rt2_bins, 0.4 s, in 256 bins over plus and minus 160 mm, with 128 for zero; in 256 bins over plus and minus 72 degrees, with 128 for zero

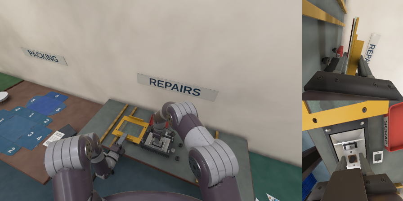R 493 -30 1050, 2 0 -100, 94 -34 1, 41. L 486 181 1074, 93 -36 -1, 1 0 100, 33. Base. Camera 27 4 1840, 72 2 -69, 3 -100 0

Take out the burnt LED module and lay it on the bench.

0 157 73 140 128 128 128 171 128 128 128 128 128 128 255 128 128 128
